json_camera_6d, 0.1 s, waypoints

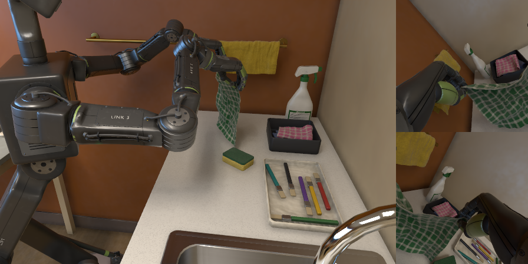R 127 -156 999, 36 73 58, 90 -44 1, 0, tips 15 46 121, 20 57 125, 4 55 124, -12 52 122, -27 54 109. L 87 -261 1168, 42 78 46, -90 43 9, 0, tips 15 -44 123, 21 -56 125, 5 -46 123, -13 -48 121, -27 -49 109. Base. Camera 1483, 0 -89 -46
{"right": {"position": [0.127, -0.156, 0.999], "rotation": [-0.262, -0.515, 0.816, 0.896, -0.445, 0.007], "gripper": 0.000, "thumb": [0.015, 0.046, 0.121], "index": [0.020, 0.057, 0.125], "middle": [0.004, 0.055, 0.124], "ring": [-0.012, 0.052, 0.122], "little": [-0.027, 0.054, 0.109]}, "left": {"position": [0.087, -0.261, 1.168], "rotation": [0.121, 0.451, -0.884, -0.900, 0.426, 0.094], "gripper": 0.000, "thumb": [0.015, -0.044, 0.123], "index": [0.021, -0.056, 0.125], "middle": [0.005, -0.046, 0.123], "ring": [-0.013, -0.048, 0.121], "little": [-0.027, -0.049, 0.109]}, "base": [0.000, 0.000, 0.000]}

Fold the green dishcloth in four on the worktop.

{"right": {"position": [0.128, -0.162, 0.996], "rotation": [-0.305, -0.447, 0.841, 0.877, -0.477, 0.064], "gripper": 0.000, "thumb": [0.018, 0.059, 0.115], "index": [0.020, 0.046, 0.121], "middle": [0.004, 0.053, 0.123], "ring": [-0.012, 0.053, 0.122], "little": [-0.028, 0.055, 0.109]}, "left": {"position": [0.083, -0.257, 1.176], "rotation": [0.104, 0.463, -0.880, -0.908, 0.405, 0.106], "gripper": 0.000, "thumb": [0.017, -0.062, 0.115], "index": [0.020, -0.044, 0.120], "middle": [0.005, -0.043, 0.122], "ring": [-0.012, -0.047, 0.122], "little": [-0.027, -0.049, 0.109]}, "base": [0.000, 0.000, 0.000]}
